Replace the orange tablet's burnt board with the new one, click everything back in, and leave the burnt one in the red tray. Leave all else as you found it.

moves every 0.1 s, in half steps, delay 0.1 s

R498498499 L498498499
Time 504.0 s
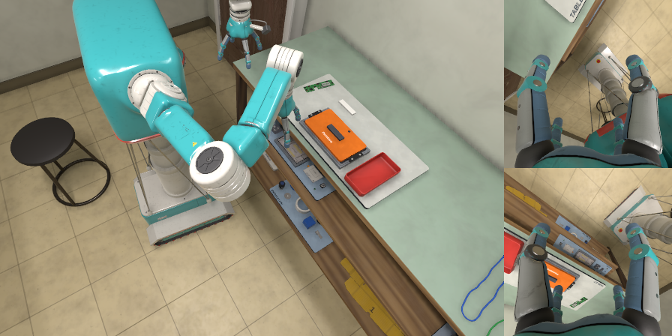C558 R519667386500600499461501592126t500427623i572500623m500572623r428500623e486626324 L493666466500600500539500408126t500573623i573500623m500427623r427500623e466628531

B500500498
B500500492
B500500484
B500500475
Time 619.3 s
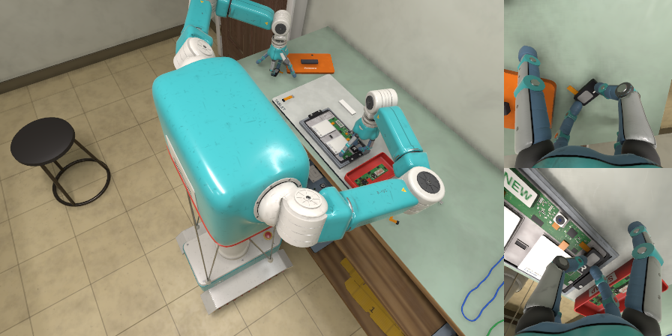C558 R598713402502600498551497414011t500489623i575500622m500513624r424500621e601660332 L531719507501600501453501412030t500522623i585500617m500478623r414500617e460648509

R499506498t500501498i515500492m500494496r486500492 L503450497500502500500
R499504498t500495500i515500491m500503499r485500491 L516438480500506500500r502500501
R499502498t500494501i514500491m500504500r485500489 L529442456500510500500
R499498498t500493501i509500493m500505500 L544464433500514500500r503500501e548492499
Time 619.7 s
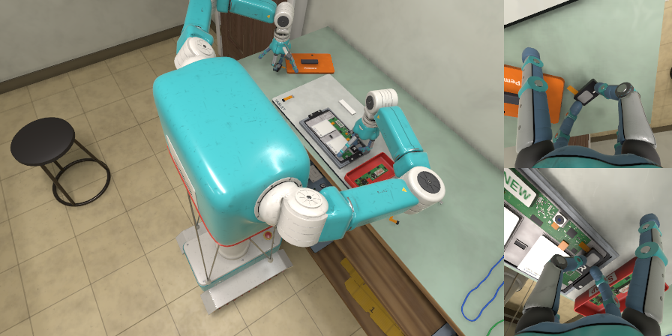C558 R598713402502600497551497414012t500488622i589500614m500513622r411500614e601660332 L533709504501600501450501413030t500522623i584500618m500478623r416500618e460645509

Rt500492502i506500495m500504501 L552486419500518500500r503500502e561506496
R500494500m500502500 L555496414500520500500r504500502
R500490500t500498500m500500501 L557498414501520498500
R498488499t500502500 L556500412501520498500
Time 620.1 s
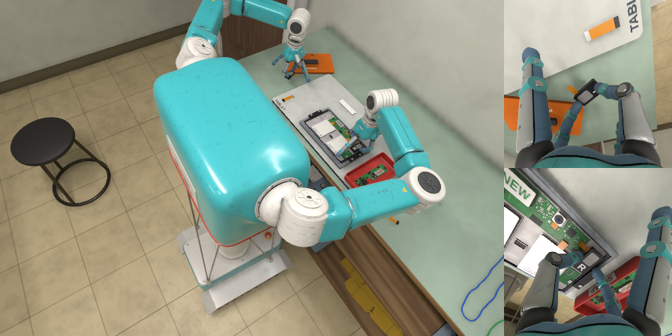C558 R598712402501600497551497414024t500480623i596500609m500518623r404500609e601660331 L545706487501600501439501421030t500522623i584500618m500478623r420500620e473646508

R499484496500502500500t500497500m500505500 L556500412500520500500r502500501
R503476482500504500500t500488500m500513500 L555498414500520500500
R510472463500508500500m500513500 L555498414500520500500
R521480433501514498500 L555498414501520498500
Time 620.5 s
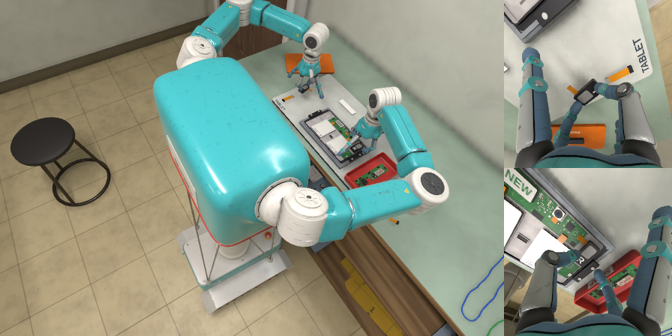C558 R599709400501600497550497413038t500474623i596500608m500525624r404500608e602659330 L557706468501600501427501431030t500522623i584500618m500478623r422500621e491650503

R530492409501520498500 L558498412501520498500
R533498397502522499500 L555498414500520500500
R533498397502522499500 L552498417500520500500
R532498399501522496500 L541498435501516498500
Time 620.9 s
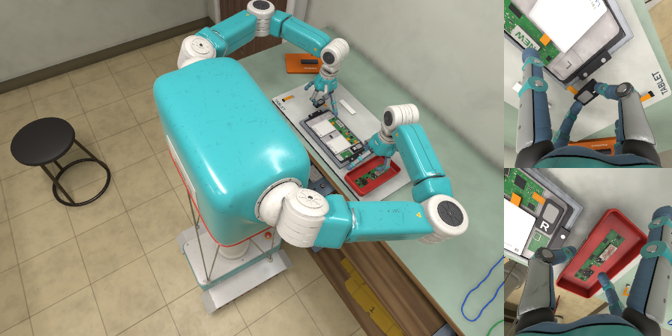C558 R605707380503600498536498407049t500469623i596500608m500531624r404500608e605657312 L570707449501600501418501443030t500522623i584500618m500478623r423500621e509653493

R532498399501522496500 L527498454501510498500
R532498399501522498500 L513498477
R532498399501522498500
R532498401501522498500
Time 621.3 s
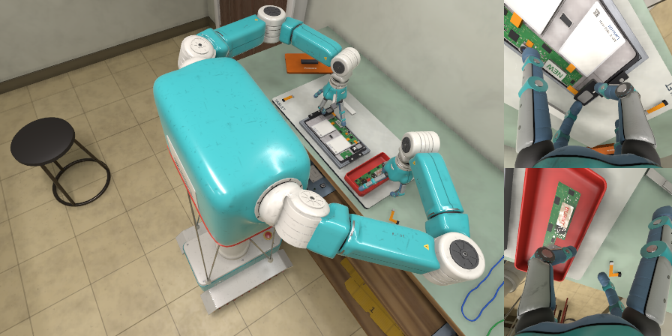C558 R613707358505600499520498402049t500469623i596500608m500531624r404500608e603655289 L576707440501600501414502448030t500522623i584500618m500478623r423500621e518653485

R531502405502522499500
R521514431502516499500
R511524461501508498500
R504518485
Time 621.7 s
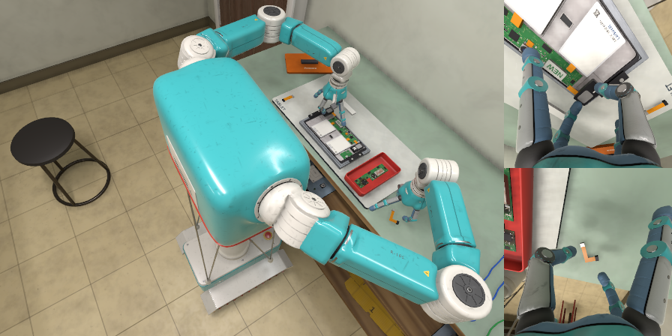C558 R619710340506600500506499400049t500469623i596500608m500531624r404500608e597652272 L575707440502600501414502448030t500522623i584500618m500478623r423500621e518653485

hold
L498498499500502500500
hold
hold
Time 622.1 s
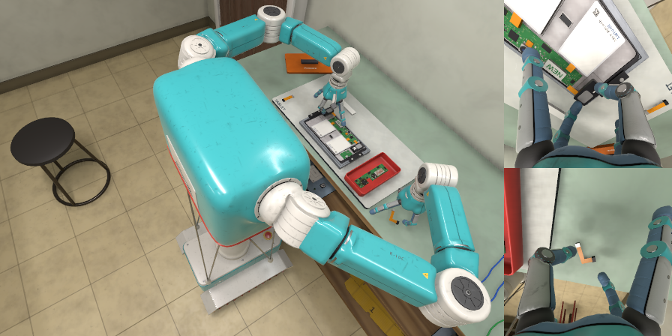C558 R619712339506600499506499400049t500469623i596500608m500531624r404500608e596652270 L575707441502600501414502449030t500522623i584500618m500478623r423500621e518653485

hold
hold
R498506499 L498510499
R498516501498500499500 L498524499499500502500
R498520501 L499524498
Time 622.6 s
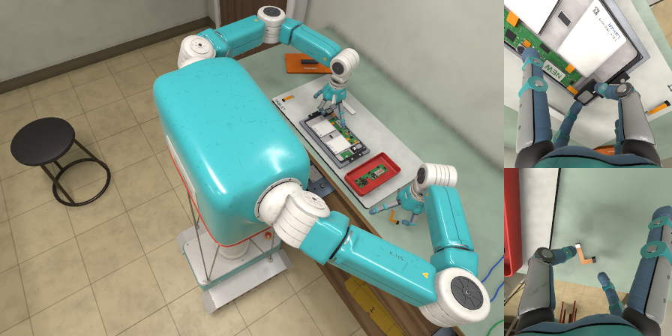C558 R619713339506600499506499400049t500469623i596500608m500531624r404500608e596653270 L575709441501600501414502449030t500522623i584500618m500478623r423500621e518654485

R498518499499500498500 L499516498
R498516499 L498510499
R498514499499500498500 L498514499
R500512500 L498518499
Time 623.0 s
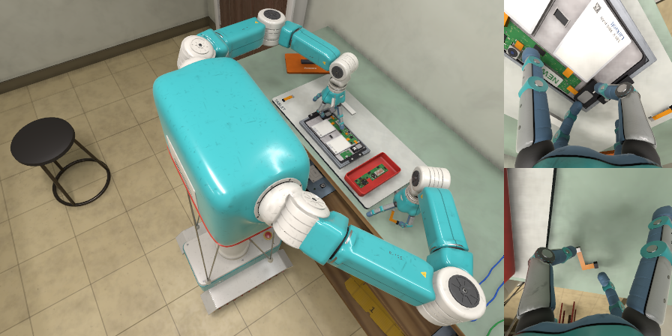C558 R619717339508600498506498400049t500469623i596500608m500531624r404500608e596655271 L575712441501600501414501449030t500522623i584500618m500478623r423500621e518656484

R500510500t500505500m500494500 L498524499
R502508501
R502504501t500505500m500494500
Rt500502500m500497499
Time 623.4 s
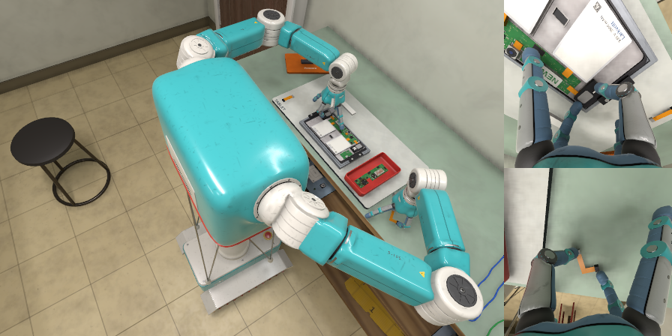C558 R619719339508600498506497400040t500473623i596500608m500527624r404500608e596656272 L575712441501600501414502449030t500522622i584500618m500478623r423500621e518656484

R502500501t500506498i498500501m500490497r501500501 L498522499
Rt500512495i495500504m500482492r503500503
Rt500517492i495500504m500475488r505500504
Ri495500504r505500504
